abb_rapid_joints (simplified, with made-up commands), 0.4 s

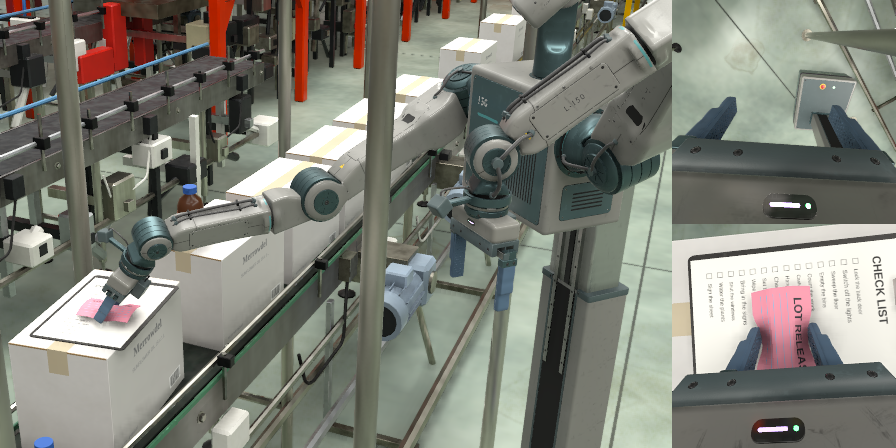R joints 59 1 26 -21 -61 44, 880 -320 279, 41 -33 -85, -62 -78 0, 55. L joints -16 144 122 133 -50 24, 450 379 581, 0 0 -100, 0 -100 0, 110. Torso joints 796. Camera 1172 1369 1178, -40 -83 -39, -90 42 3
T_ROB_R: MoveAbsJ [59.5,0.9,26.2,-21.3,-61.0,44.3], v10, fine, tool0;
T_ROB_R: g_MoveTo 54.6;
T_ROB_L: MoveAbsJ [-15.6,144.5,121.8,133.0,-50.0,23.6], v10, fine, tool0;
T_ROB_L: g_MoveTo 110.0;
Set_torso [796.3];

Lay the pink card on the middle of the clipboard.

T_ROB_R: MoveAbsJ [58.0,0.9,33.4,-20.2,-66.2,41.6], v80, fine, tool0;
T_ROB_R: g_MoveTo 46.9;
T_ROB_L: MoveAbsJ [-15.5,144.4,121.9,133.0,-50.0,23.7], v10, fine, tool0;
